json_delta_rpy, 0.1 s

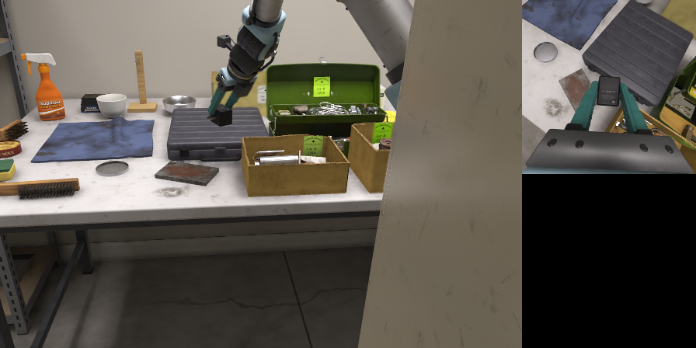R 480 -714 969, 31 -56 -77, -87 -50 1, 37. Camera 518 337 1288, -12 -89 -43, -99 13 2

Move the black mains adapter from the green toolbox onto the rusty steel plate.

{"arm": {"position": {"x": 19.2, "y": 5.8, "z": -11.7}, "rotation": {"roll": 0.8, "pitch": 0.7, "yaw": 1.6}, "grip": 0.00}}
